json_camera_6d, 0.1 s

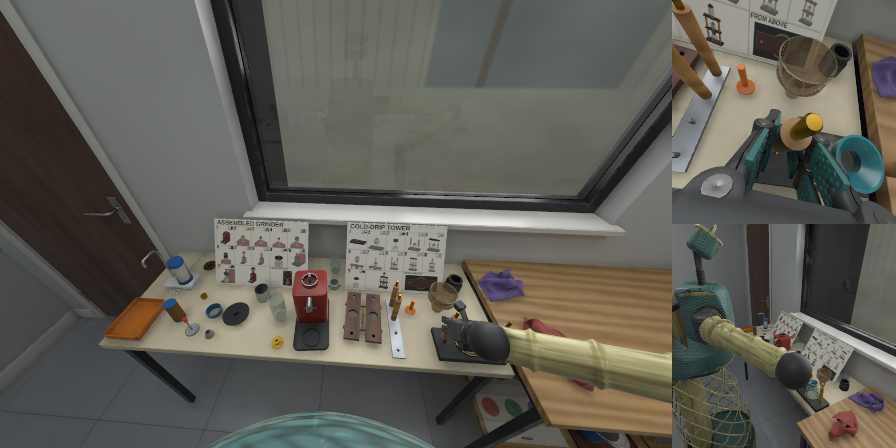R 384 339 750, 9 27 96, 99 9 -12, 21. Base. Camera 839, 0 -80 -60
{"arm": {"position": [0.384, 0.339, 0.750], "rotation": [0.114, -0.959, 0.259, 0.989, 0.086, -0.119], "gripper": 0.021}, "base": [0.000, 0.000, 0.000]}

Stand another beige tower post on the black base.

{"arm": {"position": [0.386, 0.343, 0.746], "rotation": [0.115, -0.959, 0.259, 0.989, 0.086, -0.120], "gripper": 0.011}, "base": [0.000, 0.000, 0.000]}
